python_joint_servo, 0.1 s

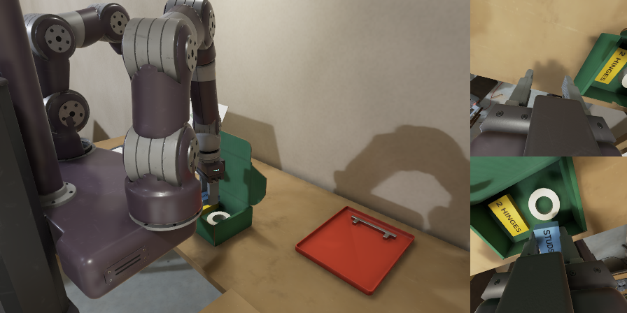R joints -30 9 55 96 -1 19 51, 329 -36 915, 1 -1 -100, -35 -94 0, 39. L joints 6 2 65 90 0 22 -6, 365 219 917, 1 0 -100, 0 -100 0, 56. Torso joints 765. Base. Camera -229 -571 1396, 71 56 -41, 63 -78 2
right.servo_j([-0.521, 0.164, 0.963, 1.671, -0.023, 0.340, 0.895])
right.gripper.move(0.039)
left.servo_j([0.100, 0.042, 1.134, 1.565, 0.003, 0.391, -0.104])
left.gripper.move(0.056)
torso.move(0.765)
base.move(0.000, 0.000, 0.000)

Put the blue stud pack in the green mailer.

right.servo_j([-0.584, 0.343, 0.871, 1.467, 0.001, 0.455, 0.795])
right.gripper.move(0.037)
left.servo_j([0.100, 0.043, 1.134, 1.564, 0.006, 0.392, -0.107])
